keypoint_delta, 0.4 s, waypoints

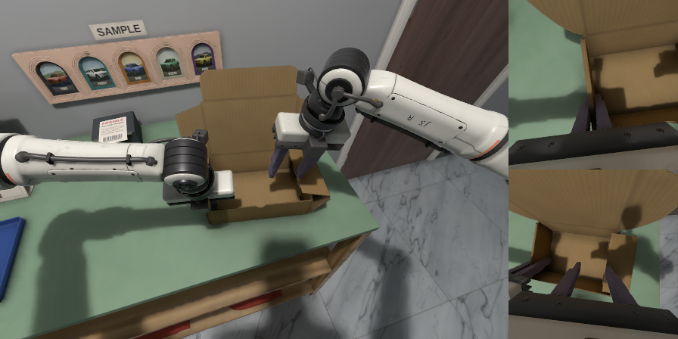R 76 414 340, -19 97 14, 98 17 13, 60. L -110 499 300, -4 95 30, 99 0 12, 11. Base. Head -2 50. Camera 1284, 0 77 64, 100 0 0

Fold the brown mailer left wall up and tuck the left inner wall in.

R426509536475485476471506474 L501503500495501500504501501 B500500500
